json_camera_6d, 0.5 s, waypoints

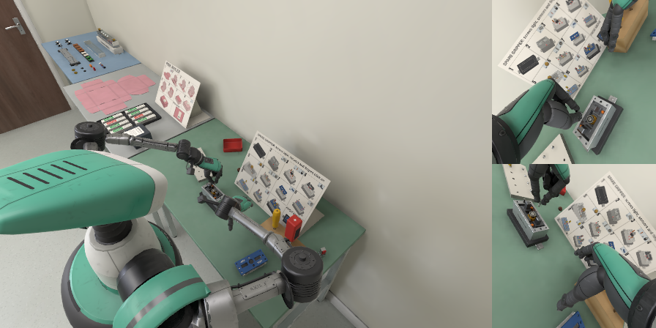R -38 206 1082, 1 71 70, 37 -66 66, 96, tips 15 -12 123, 21 106 124, 4 106 125, -13 107 122, -28 104 102. L -137 76 1210, 2 71 71, -98 14 -12, 0, tips 15 -35 125, 17 -51 125, 7 -44 67, -10 -41 59, -21 -40 54. Base. Camera 1036, -1 -72 -70
{"right": {"position": [-0.038, 0.206, 1.082], "rotation": [-0.931, -0.250, 0.267, 0.366, -0.655, 0.661], "gripper": 0.096, "thumb": [0.015, -0.012, 0.123], "index": [0.021, 0.106, 0.124], "middle": [0.004, 0.106, 0.125], "ring": [-0.013, 0.107, 0.122], "little": [-0.028, 0.104, 0.102]}, "left": {"position": [-0.137, 0.076, 1.210], "rotation": [0.185, 0.691, -0.699, -0.983, 0.141, -0.120], "gripper": 0.000, "thumb": [0.015, -0.035, 0.125], "index": [0.017, -0.051, 0.125], "middle": [0.007, -0.044, 0.067], "ring": [-0.010, -0.041, 0.059], "little": [-0.021, -0.040, 0.054]}, "base": [0.000, 0.000, 0.000]}

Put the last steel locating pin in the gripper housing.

{"right": {"position": [-0.037, 0.206, 1.081], "rotation": [-0.925, -0.261, 0.277, 0.380, -0.652, 0.656], "gripper": 0.096, "thumb": [0.015, -0.012, 0.123], "index": [0.021, 0.106, 0.124], "middle": [0.004, 0.106, 0.125], "ring": [-0.013, 0.107, 0.122], "little": [-0.028, 0.104, 0.102]}, "left": {"position": [-0.112, 0.128, 1.201], "rotation": [0.178, 0.688, -0.703, -0.984, 0.132, -0.120], "gripper": 0.000, "thumb": [0.017, -0.043, 0.123], "index": [0.017, -0.050, 0.124], "middle": [0.007, -0.044, 0.067], "ring": [-0.010, -0.041, 0.059], "little": [-0.021, -0.040, 0.054]}, "base": [0.000, 0.000, 0.001]}
